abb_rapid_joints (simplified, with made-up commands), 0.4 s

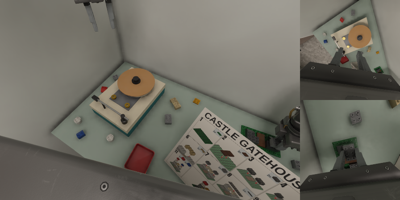R joints 98 58 -122 113 -76 -11 65, 414 -460 62, -4 -21 -98, -98 17 0, 30. L joints 142 25 -129 95 -73 44 3, 520 261 404, 0 0 -100, 52 -85 0, 42. Torso joints 743. Base. Camera 120 17 628, 56 13 -82, 23 -97 0
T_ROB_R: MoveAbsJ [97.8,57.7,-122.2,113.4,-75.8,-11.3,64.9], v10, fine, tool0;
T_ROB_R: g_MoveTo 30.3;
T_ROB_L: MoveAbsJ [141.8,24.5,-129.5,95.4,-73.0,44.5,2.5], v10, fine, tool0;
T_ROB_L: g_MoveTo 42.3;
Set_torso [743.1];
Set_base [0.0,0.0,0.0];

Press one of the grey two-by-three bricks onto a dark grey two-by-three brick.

T_ROB_R: MoveAbsJ [97.3,57.4,-122.2,112.8,-75.4,-11.5,64.6], v10, fine, tool0;
T_ROB_R: g_MoveTo 0.3;
